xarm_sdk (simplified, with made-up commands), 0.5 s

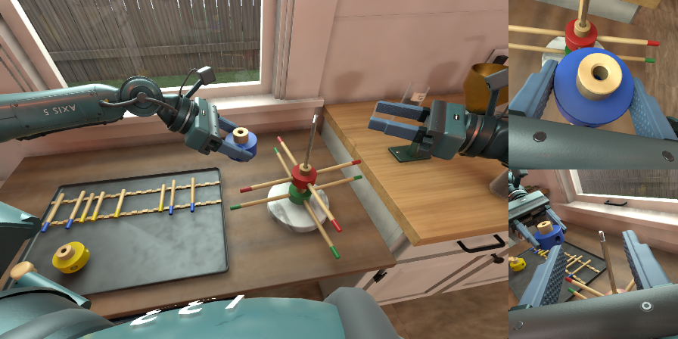R 543 -54 376, 19 98 -7, 98 -19 0, 56. L 464 193 296, 41 -68 -60, -86 -51 -1, 67. Base. Head 21 45. Camera 105 29 613, 66 25 -71, 36 -93 0
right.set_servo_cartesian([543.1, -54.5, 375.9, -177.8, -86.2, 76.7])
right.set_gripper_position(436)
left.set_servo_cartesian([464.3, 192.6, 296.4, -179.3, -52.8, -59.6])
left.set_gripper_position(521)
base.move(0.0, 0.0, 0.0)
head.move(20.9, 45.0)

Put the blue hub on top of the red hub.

right.set_servo_cartesian([543.1, -54.7, 375.8, -177.7, -86.2, 76.7])
left.set_servo_cartesian([532.4, 109.1, 378.6, -179.5, -52.7, -58.9])
left.set_gripper_position(423)
base.move(-0.1, 0.1, 0.0)
head.move(20.7, 45.0)
